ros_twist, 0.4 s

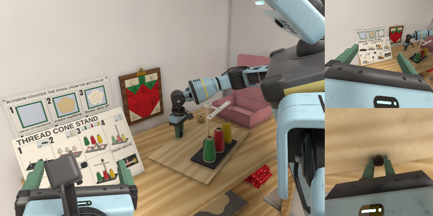R 582 -327 26, 0 0 -100, 17 99 0, 26. L 406 425 418, 72 -70 -7, -68 -68 -27, 110. Base. Camera 155 604 633, 45 -80 -40, -89 -46 -8

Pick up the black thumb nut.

right_twist: {linear: {x: -0.050, y: 0.021, z: 0.173}, angular: {x: 0.00, y: 0.02, z: 0.26}}
right_gripper: {position: 0.000}
left_twist: {linear: {x: 0.000, y: 0.000, z: 0.000}, angular: {x: 0.00, y: 0.00, z: 0.00}}
left_gripper: {position: 0.110}
cmd_vel: {linear: {x: 0.000, y: 0.000}, angular: {z: 0.000}}
